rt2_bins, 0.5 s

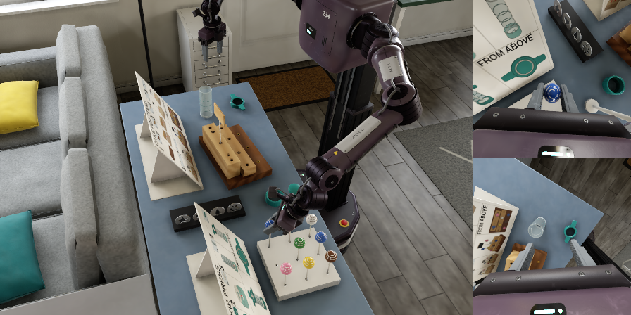R 407 -286 273, 0 0 -100, -93 -36 0, 70. L 589 448 141, 34 -37 -87, -75 -67 0, 30. Base. Camera 1083 1094 1257, -35 -61 -71, -87 49 2

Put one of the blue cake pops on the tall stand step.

0 128 128 128 128 128 128 93 119 64 181 132 131 88 188 128 128 128
